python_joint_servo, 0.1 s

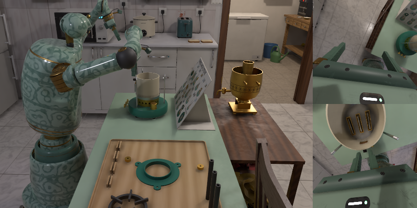R joints 128 22 -86 102 -110 122 -120, 466 -56 223, -1 -1 -100, -35 -94 1, 22. L joints 163 74 -95 121 162 -136 100, 415 342 346, 42 0 -91, -1 -100 0, 110. Torso joints 177. Base. Camera 294 -1541 705, 18 90 -41, 98 -19 1
right.servo_j([2.226, 0.383, -1.493, 1.774, -1.912, 2.124, -2.089])
right.gripper.move(0.022)
left.servo_j([2.844, 1.288, -1.656, 2.110, 2.828, -2.371, 1.751])
left.gripper.move(0.110)
torso.move(0.177)
base.move(0.000, 0.000, 0.000)

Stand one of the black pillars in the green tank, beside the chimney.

right.servo_j([2.322, 0.384, -1.490, 1.699, -1.869, 2.196, -2.140])
